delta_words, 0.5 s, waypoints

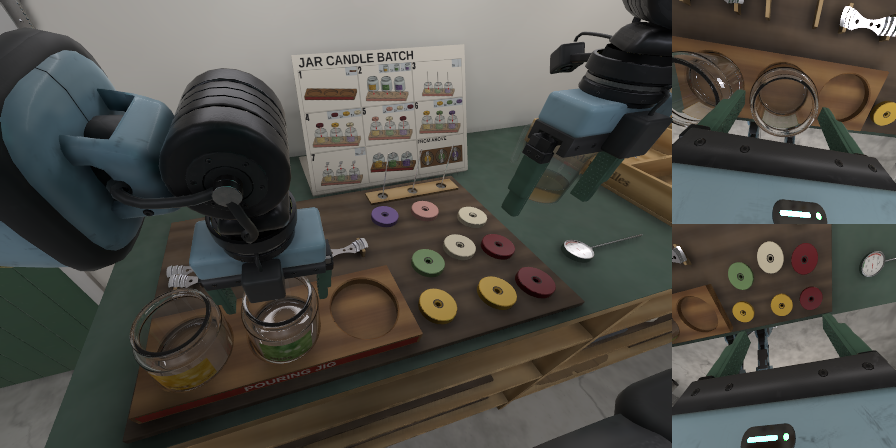R 263 209 278, -1 100 0, 96 1 27, 98. L -71 289 191, -3 99 13, 98 0 19, 98. Base. Head -16 42. Camera 404, 0 68 74, 100 0 0

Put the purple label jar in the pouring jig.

L left 14 up 35 away 43 ccw 1 open 3 B500500500 E501500
